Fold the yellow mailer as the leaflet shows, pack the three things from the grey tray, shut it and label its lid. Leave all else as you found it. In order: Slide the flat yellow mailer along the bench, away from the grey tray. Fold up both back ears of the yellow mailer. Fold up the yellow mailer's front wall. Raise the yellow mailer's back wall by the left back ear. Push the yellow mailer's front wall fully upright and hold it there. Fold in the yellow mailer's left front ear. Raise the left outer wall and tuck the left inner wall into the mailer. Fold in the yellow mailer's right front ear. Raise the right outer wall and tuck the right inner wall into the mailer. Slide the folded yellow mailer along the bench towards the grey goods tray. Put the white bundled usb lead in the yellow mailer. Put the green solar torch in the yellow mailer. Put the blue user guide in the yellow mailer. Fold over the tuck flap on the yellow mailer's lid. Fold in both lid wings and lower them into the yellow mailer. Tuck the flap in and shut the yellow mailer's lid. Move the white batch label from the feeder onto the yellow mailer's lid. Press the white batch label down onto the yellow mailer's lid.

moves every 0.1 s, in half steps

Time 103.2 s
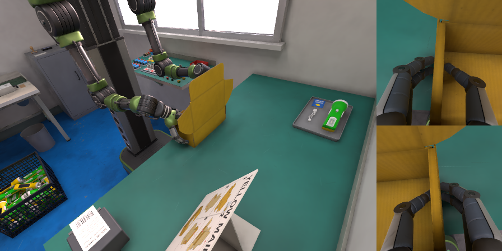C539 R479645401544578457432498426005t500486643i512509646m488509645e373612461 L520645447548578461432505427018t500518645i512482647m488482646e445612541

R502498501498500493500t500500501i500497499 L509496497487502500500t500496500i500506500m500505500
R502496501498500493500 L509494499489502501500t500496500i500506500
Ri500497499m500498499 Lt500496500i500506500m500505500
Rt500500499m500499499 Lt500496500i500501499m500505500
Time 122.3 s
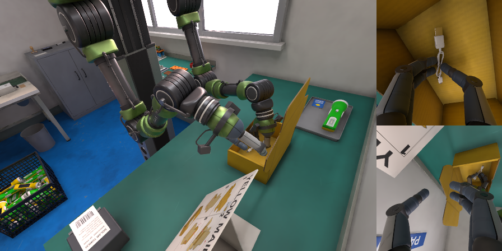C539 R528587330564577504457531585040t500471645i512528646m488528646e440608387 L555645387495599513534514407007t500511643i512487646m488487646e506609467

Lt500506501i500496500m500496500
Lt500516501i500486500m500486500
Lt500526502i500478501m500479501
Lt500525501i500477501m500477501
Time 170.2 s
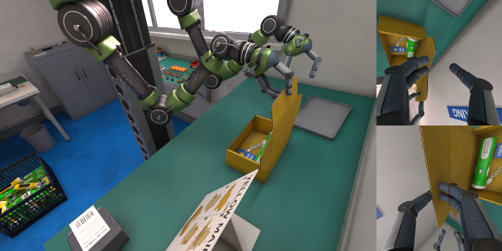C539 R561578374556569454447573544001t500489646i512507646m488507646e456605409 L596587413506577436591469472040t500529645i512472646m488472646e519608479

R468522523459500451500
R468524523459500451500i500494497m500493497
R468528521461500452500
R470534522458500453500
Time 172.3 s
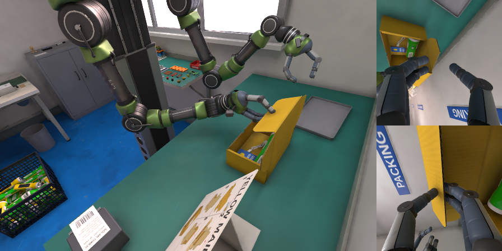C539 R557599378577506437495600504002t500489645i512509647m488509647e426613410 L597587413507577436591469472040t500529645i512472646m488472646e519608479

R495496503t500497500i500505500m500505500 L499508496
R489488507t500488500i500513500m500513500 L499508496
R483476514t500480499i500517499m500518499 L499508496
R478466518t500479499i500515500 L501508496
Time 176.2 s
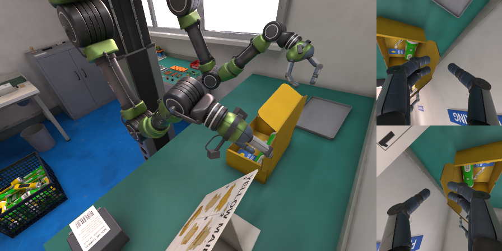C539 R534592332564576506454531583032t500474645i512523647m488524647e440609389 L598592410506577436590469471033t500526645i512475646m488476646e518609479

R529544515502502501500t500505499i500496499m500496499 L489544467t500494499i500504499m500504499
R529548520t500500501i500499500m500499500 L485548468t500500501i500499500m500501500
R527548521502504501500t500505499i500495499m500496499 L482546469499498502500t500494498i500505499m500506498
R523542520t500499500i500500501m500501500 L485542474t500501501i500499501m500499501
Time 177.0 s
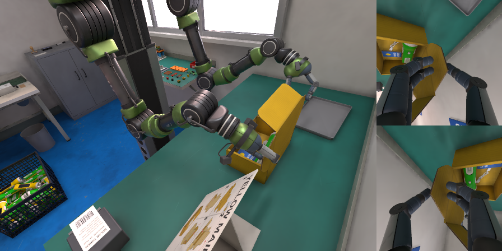C539 R541604336564577506456530584028t500477645i512522646m488522647e438610393 L595604402506577436591470473019t500517644i512481646m488483646e511611480

R497500501 Lt500507502i500497501
Lt500503502
Lt500501500
hold
Rt500504500i500496500m500494500 Lt500494499i500505500m500504500
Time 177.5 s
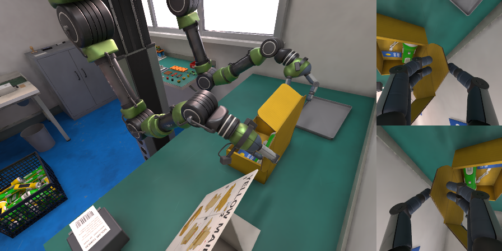C539 R541604336564577506456530584027t500477645i512522646m488522647e438610393 L595604402506577436591470473028t500523645i512478646m488478646e511611480

Lt500495500
Rt500504500i500496500 Lm500504500
Rt500504500i500496500m500494499 Lt500496500i500505500m500504500
Rt500504500i500496500m500494499 Lt500496500i500505500m500504500
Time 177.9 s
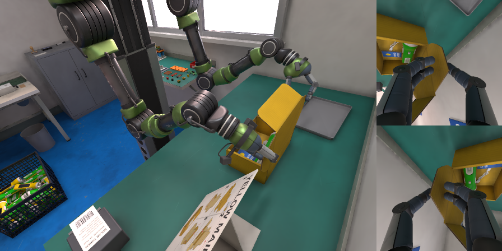C539 R541604336564577506456530584017t500482645i512517646m488515647e438610393 L595604402506577436591470473017t500518645i512484646m488483646e511611480

Rt500504500i500496500m500495500 Lt500498500m500504500
Rt500504500i500496500m500501500 Lt500501500i500505500m500505500
Rt500504500i500496500 Li500505500m500504500
Rt500504500i500496500 Li500505500m500505500
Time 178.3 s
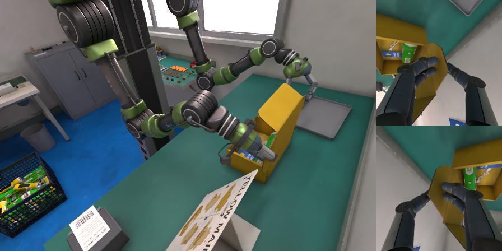C539 R541604336564577506456530584010t500486645i512513646m488514647e438610393 L595604402506577436591470473013t500518645i512489647m488487646e511611480

Rt500504500i500496500m500501500 Li500505500m500505500
Rt500504500i500495500 Li500505500m500505500
Rt500504500i500495500 Li500504500m500505500
Rt500504500i500495500 Lt500499500i500501500m500501500
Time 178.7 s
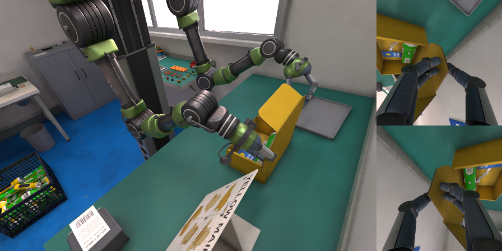C539 R541604336564577506456530584005t500490645i512509647m488515647e438610393 L595604402506577436591470473008t500518645i512494647m488493647e511611480

Rt500502499i500498499m500498499 Lt500495499i500502499m500502499
Rt500506497i500495497m500494498 Lt500491497i500505497m500504497
Rt500510495i500492496m500492497 Lt500489496i500508497m500507497
Rt500509495i500492496 Li500506497m500507497
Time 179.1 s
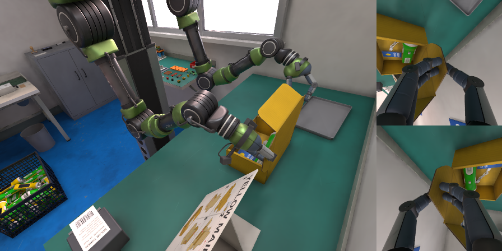C539 R541604336564577506456530584001t500492645i512509646m488513646e438610393 L595604402506577436591470473001t500514644i512497645m488494646e511611480

Rt500509496i500491497m500493498
Ri500491496m500494498 Li500505498m500507497
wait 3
R497498503502502501500 L495498503500498500500
R491500508504508499500 L490500505499492504500
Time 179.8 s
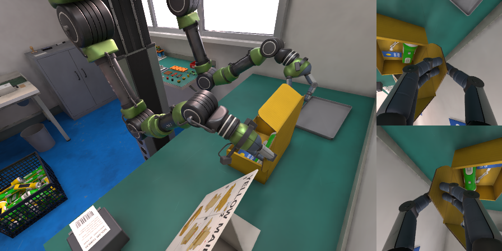C539 R541604336564577506456530584001t500492645i512508646m488512646e438610393 L595604402506577436591470473001t500514644i512498645m488494646e511611480

R485500514508516500500 L482502511498484508500
R477502526513528498500 L470502516496470513500
R472504535520538498500 L460504519495460517500
R475504540523546495500 L455504515491454522500
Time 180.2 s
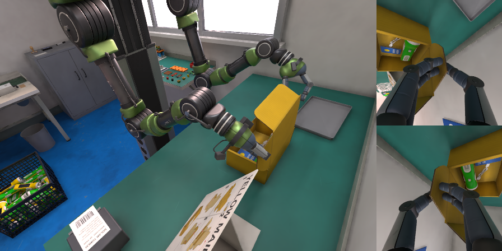C539 R538605339565576503467525591000t500492645i512507646m488512646e436611396 L592605404510576436596475485000t500514644i512499645m488494646e507612482

R481502540525548493500 L455502511488452524500
R489502541526550491500i500494498 L456502505486452525500
R495500542528548490500 L460500500486452525500
R499500542529548488500 L462500494483452526500
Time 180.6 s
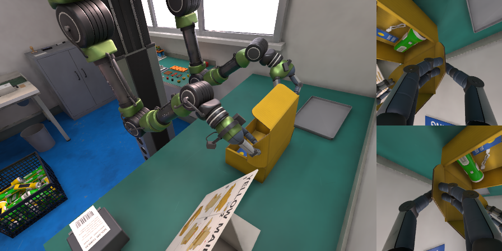C539 R536605344567574496493512599000t500492645i512506645m488510645e433612400 L585605405517574435599488512000t500514644i512499645m488496645e501613484

R502502540529546488500 L464500493481454526500
R504502539529546486500m500498500 L463502491481454528500
R507502538529544486500 L464502487479456527500
R509502538529544482500 L465504485477456526500
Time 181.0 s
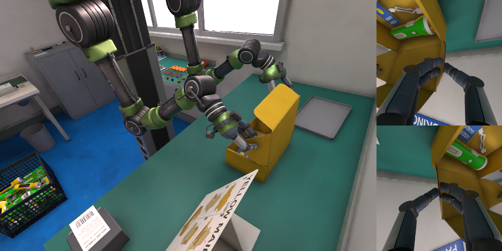C539 R536605350571570490518496598000t500492645i512508646m488509645e433612403 L580605404524570433593504537000t500514644i512499645m488496645e498613485

R511504537529542480500t500509496i500492497m500499500 L467504483475458526500
R511506537528540477500 L467506483474460523500
R508508536522536476500 L467510485471464518500
R501516536513526471500 L467518492468474509500
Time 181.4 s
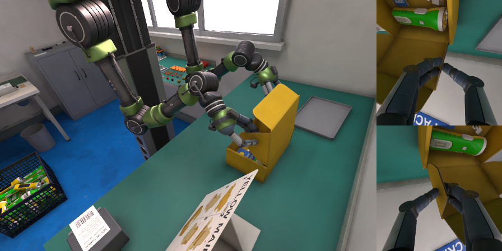C539 R537606355575563483538478590000t500492645i512509647m488509645e433612404 L575606402531564429581521555000t500513644i512499645m488496645e496614486

R491524535503516465500 L466526502465484497500
R479536533489504461500i500490495m500499499 L466536515462496482500
R471544533480496458500 L466544521461502471500i500506497
R468554530471492457500 L469552526461506465500
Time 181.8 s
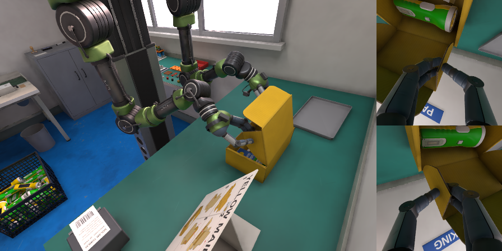C539 R536609359584550477540472587000t500493644i512509647m488510646e419614409 L571609402538550422578527556000t500512643i512498645m488495645e485614499

R468560528468490456500 L471556525462508461500
R469566526465490458500 L471560525463510457500
R473564525468490463500 L473556521466510460500
R481550521477490474500t500506498i500488495m500496499 L475540513
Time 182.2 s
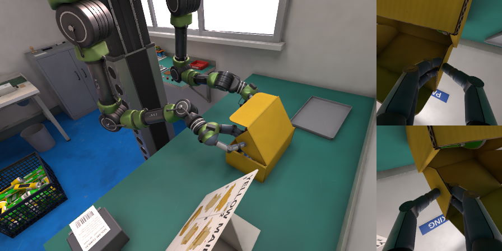C539 R531617362594521473531481593000t500494644i512509647m488511646e400612414 L567618407544522413586518548000t500513643i512498645m488495645e473610514

L484522505488506486500
L491506501
hold
hold
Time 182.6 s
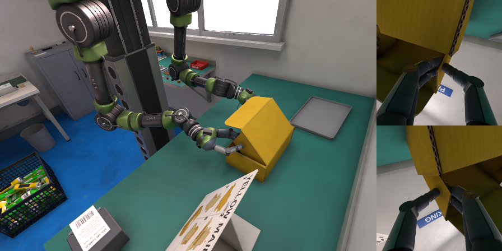C539 R530620364596513475527484595000t500493644i512509647m488511646e397612414 L565621407543514411588515545000t500513643i512497646m488496645e471609516

Rt500506497i500490495m500497499
Rt500503499i500495498m500499500 Lt500495499i500508496
Rt500499500i500501500m500501500
Rt500498500i500502500m500502500
Rt500497500i500503500m500503500
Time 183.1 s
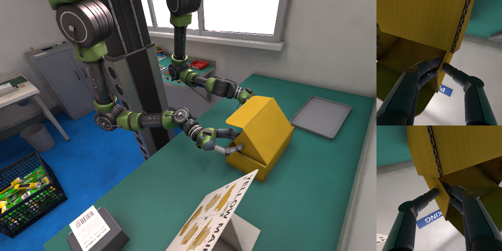C539 R529620364596513475527484595002t500491645i512510647m488511646e397612414 L565621408543514411588515545000t500513644i512498646m488496645e471609516

Rt500497500i500504500m500504500
Rt500489500i500511499m500510500
Rt500478500i500518499m500518500
Rt500469500i500522500m500525501
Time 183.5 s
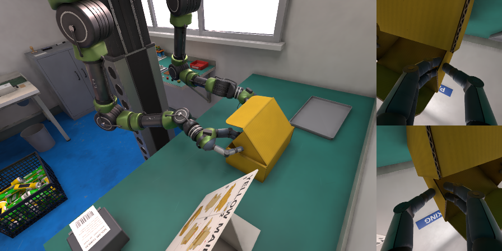C539 R529621364596514476526484595022t500480645i512519647m488520646e396612414 L565621408543514411588515545000t500513644i512498646m488496645e471609516

Rt500471499i500524500m500525500
Rt500484500m500515500
Rt500495501
Rt500501501
